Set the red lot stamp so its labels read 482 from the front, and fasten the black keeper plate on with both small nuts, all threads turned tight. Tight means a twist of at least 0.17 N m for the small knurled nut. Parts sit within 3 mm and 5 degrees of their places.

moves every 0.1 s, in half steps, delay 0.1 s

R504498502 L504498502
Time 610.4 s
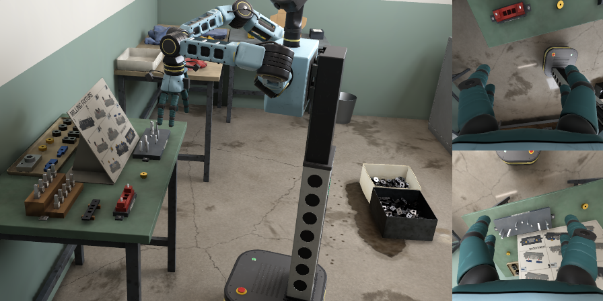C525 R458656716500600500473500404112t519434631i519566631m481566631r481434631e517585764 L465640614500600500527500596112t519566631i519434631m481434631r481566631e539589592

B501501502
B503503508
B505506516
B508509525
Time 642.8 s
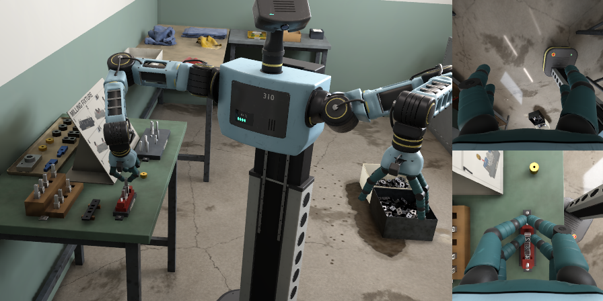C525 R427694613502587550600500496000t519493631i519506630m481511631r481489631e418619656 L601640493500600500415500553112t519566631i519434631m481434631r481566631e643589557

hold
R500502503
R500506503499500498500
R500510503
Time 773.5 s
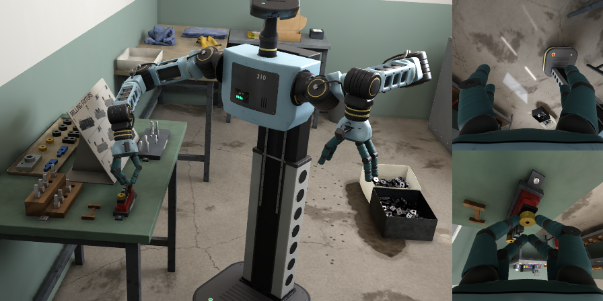C525 R429700614519588456592501540019t519482631i519518631m481506631r481495631e427641714 L585640537500600500423500564112t519566631i519434631m481434631r481566631e635590595

Rt500526486i500462476m500463471r500538470
Rt500525487r500537471
hold
R500498503500502500500t500524488i500462476r500536471
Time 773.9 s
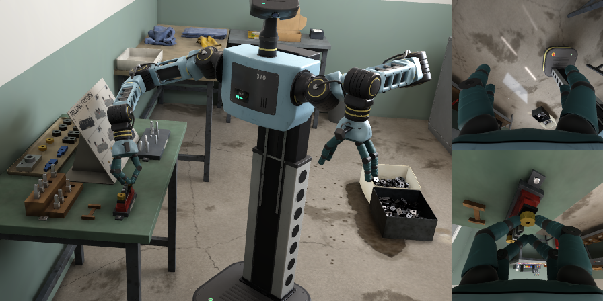C525 R429700614519588456592500540018t519483630i519517631m481505631r481496631e427642714 L585640537500600500423500564112t519566631i519434631m481434631r481566631e635590595

R500498503500510500500
R500498503500518500500
R500498503500516500500
hold
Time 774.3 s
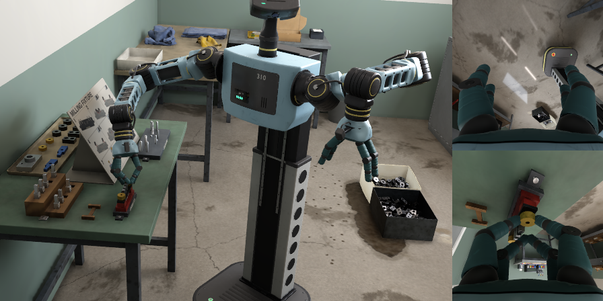C525 R428700614516588454594500533017t519483630i519517631m481505631r481496631e427641715 L585640537500600500423500564112t519566631i519434631m481434631r481566631e635590595

hold
hold
hold
hold
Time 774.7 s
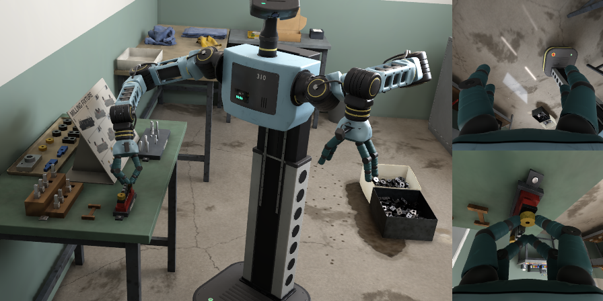C525 R428700614515588454595500532017t519483630i519517631m481505631r481496631e427641715 L585640537500600500423500564112t519566631i519434631m481434631r481566631e635590595

hold
hold
hold
hold
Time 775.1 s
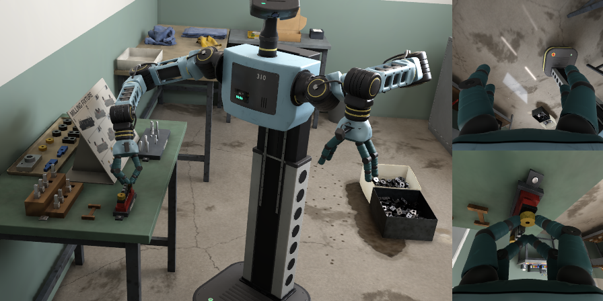C525 R428700614515588454595500532017t519483630i519517631m481505631r481496631e427641715 L585640537500600500423500564112t519566631i519434631m481434631r481566631e635590595

hold
hold
hold
hold
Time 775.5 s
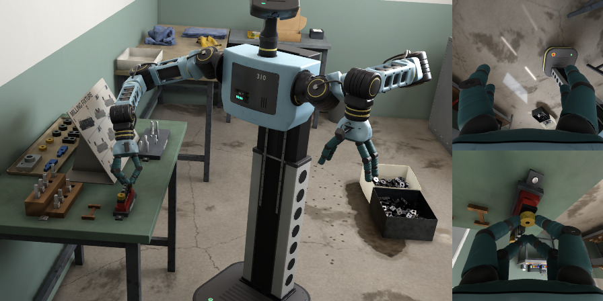C525 R428700614515588454595500532017t519483630i519517631m481505631r481496631e427641715 L585640537500600500423500564112t519566631i519434631m481434631r481566631e635590595

hold
hold
hold
hold
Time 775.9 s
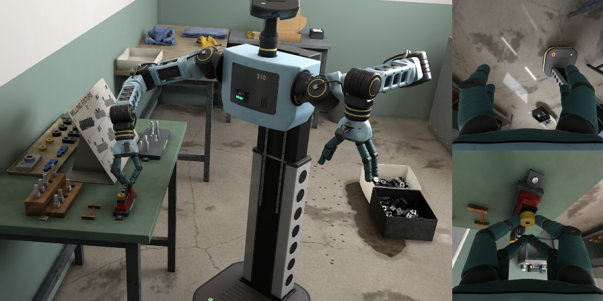C525 R428700614515588454595500532017t519483630i519517631m481505631r481496631e427641715 L585640537500600500423500564112t519566631i519434631m481434631r481566631e635590595

hold
hold
hold
hold
